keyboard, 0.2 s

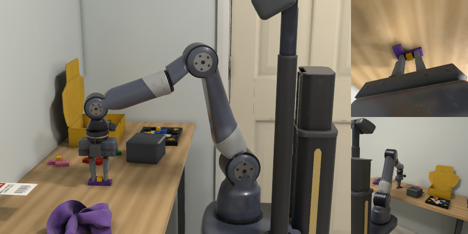R -239 559 1402, 0 100 0, 100 0 -9, 27. Base. Camera 585, 0 26 97, 100 1 0

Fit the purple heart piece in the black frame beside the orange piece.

> a1 w1 x27
